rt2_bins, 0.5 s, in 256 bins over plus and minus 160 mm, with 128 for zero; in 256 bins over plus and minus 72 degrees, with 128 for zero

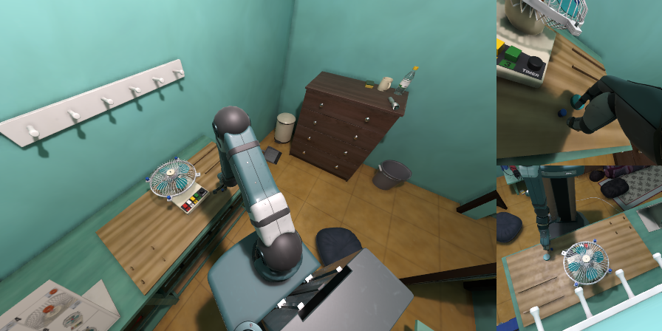R 532 -37 841, 0 0 -100, 99 -11 0, 13, tips 15 27 124, 15 67 125, 6 43 74. Base. Camera 5 131 1666, 54 -35 -77, -54 -84 0

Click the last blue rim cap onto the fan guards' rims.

0 129 138 115 128 128 131 221 128 128 128 128 128 128 128 128 128 128 128 128
